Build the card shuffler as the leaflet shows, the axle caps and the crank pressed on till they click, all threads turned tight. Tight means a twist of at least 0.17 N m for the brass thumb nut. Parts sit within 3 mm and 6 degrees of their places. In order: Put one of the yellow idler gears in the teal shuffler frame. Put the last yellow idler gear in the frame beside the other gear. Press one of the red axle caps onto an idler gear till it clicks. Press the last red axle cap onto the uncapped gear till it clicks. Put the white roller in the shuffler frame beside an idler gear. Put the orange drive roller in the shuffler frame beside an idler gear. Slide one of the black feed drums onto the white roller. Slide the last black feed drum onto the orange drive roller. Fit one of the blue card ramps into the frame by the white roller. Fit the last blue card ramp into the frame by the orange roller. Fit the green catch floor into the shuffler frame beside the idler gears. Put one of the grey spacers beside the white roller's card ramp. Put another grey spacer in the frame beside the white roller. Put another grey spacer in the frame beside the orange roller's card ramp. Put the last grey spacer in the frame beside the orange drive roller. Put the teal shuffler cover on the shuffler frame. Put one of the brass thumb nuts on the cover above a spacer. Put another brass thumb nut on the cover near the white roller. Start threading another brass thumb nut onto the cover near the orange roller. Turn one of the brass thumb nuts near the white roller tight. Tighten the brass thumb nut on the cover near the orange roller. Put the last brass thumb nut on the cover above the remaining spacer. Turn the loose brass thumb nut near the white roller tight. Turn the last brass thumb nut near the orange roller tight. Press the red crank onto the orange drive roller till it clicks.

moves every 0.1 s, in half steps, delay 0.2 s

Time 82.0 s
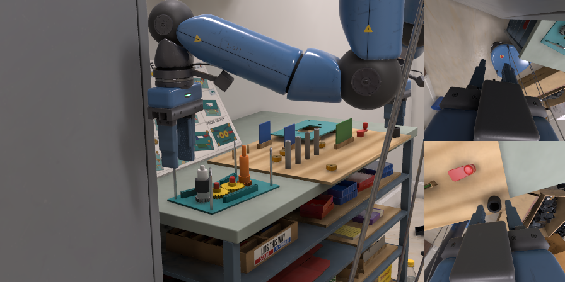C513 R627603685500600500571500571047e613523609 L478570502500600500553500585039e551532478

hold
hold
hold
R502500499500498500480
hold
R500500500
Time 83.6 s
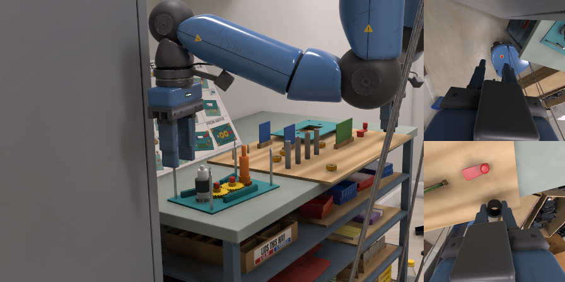C513 R618599678500600500570500571032e609528597 L478570502500600500553500585039e552532478

R416480430
R417480431
R417480431
R416480430
R416480430
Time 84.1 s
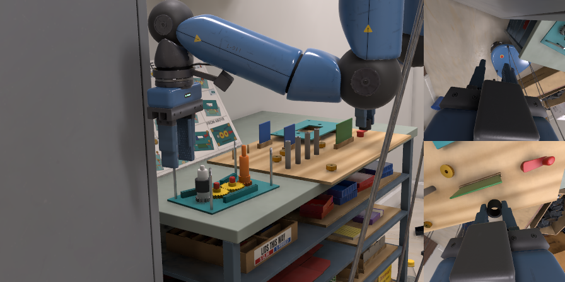C513 R595592659501600500570499571032e605532578 L478570502500600500553500585039e551532478

R416480430
R416480430
R417480429
R417480431
R417480431
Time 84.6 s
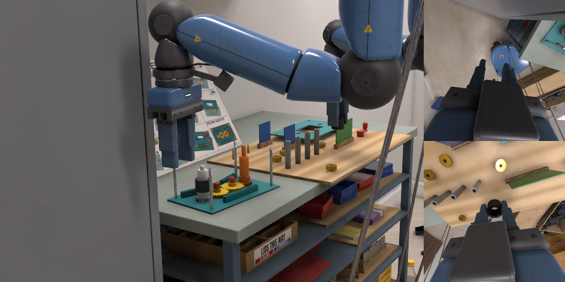C513 R572587639501600501570499571032e608532567 L478570502500600500553500585039e551532478

R416478430
R416478430
R416480430
R414480431
R414478431
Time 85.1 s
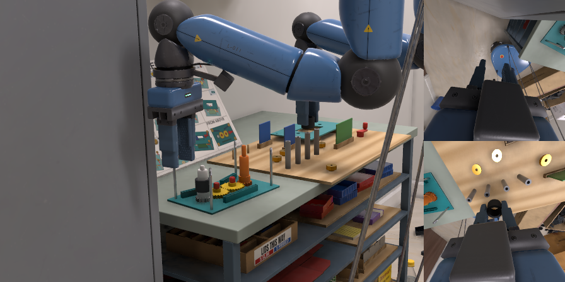C513 R549581620501600501570499571032e609532569 L478570502500600500553500585039e552532478

R416478430
R416480430
R414484431
R417496431
R423510437
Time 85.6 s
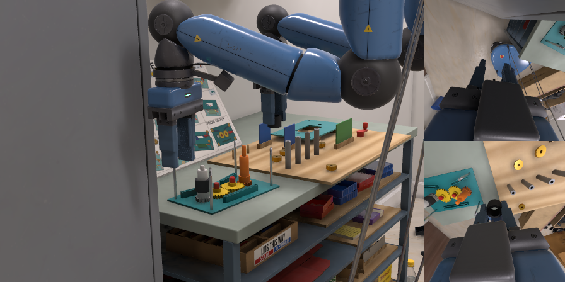C513 R526575601500600501570499571032e598532574 L478570502500600500553500585039e552532478

R446528455
R469538473
R486526488
hold
hold
